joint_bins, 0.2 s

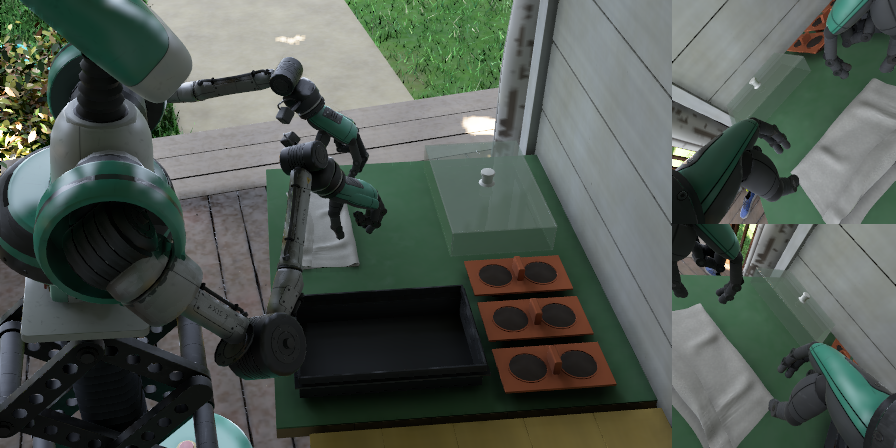R joints 45 7 -56 109 9 -97 47, 452 81 869, -1 0 -100, 97 24 0, 40, tips 15 19 124, 24 74 125, 6 74 125, -10 40 66, -22 39 59. L joints 10 56 -2 122 56 -71 6, 467 278 868, 0 0 -100, -92 38 0, 40, tips 15 -19 124, 23 -74 126, 6 -75 126, -10 -40 66, -22 -39 60. Torso joints 228. Base. Camera 154 -1150 1856, 17 77 -61, 98 -22 -1

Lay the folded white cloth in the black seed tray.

128 128 128 128 128 128 128 107 128 128 128 128 128 128 128 128 128 128 128 128 128 128 128 129 128 127 128 128 127 128 108 128 128 128 128 128 128 128 128 128 128 128 128 128 128 128 128 128 128 128
